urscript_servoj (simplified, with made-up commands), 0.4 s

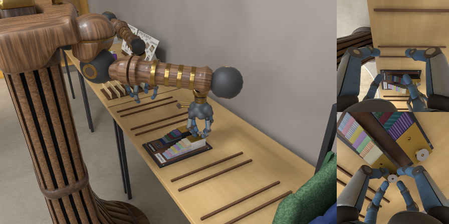R joints 48 87 -116 117 75 -69 73, 566 -194 87, 0 0 -100, 100 0 0, 40, tips 0 -30 179, 30 0 179, 0 30 179, -30 0 179. L joints 49 89 -104 144 77 -83 -42, 410 142 205, 0 0 -100, 73 68 0, 100, tips 0 60 179, 60 0 179, 0 -60 179, -60 0 179. Torso joints 434. Base. Camera -183 -1224 928, 42 76 -49, 86 -50 -4
right: servoj([0.8293, 1.5222, -2.0195, 2.0341, 1.3084, -1.1963, 1.2711])
right: rq_move(203)
right: set_thumb([0.000, -0.030, 0.179])
right: set_index([0.030, 0.000, 0.179])
right: set_middle([0.000, 0.030, 0.179])
right: set_ring([-0.030, 0.000, 0.179])
left: servoj([0.8585, 1.5457, -1.8200, 2.5066, 1.3505, -1.4436, -0.7283])
left: rq_move(124)
left: set_thumb([0.000, 0.060, 0.179])
left: set_index([0.060, 0.000, 0.179])
left: set_middle([0.000, -0.060, 0.179])
left: set_ring([-0.060, 0.000, 0.179])
set_torso([0.434])
set_base([0.000, 0.000, 0.0000])

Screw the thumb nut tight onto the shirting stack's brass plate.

right: servoj([0.7948, 1.5914, -2.0674, 2.0342, 1.3520, -1.1253, 0.5340])
left: servoj([0.8590, 1.5480, -1.8151, 2.5079, 1.3556, -1.4446, -0.7283])
set_torso([0.433])
set_base([0.000, 0.000, -0.0002])
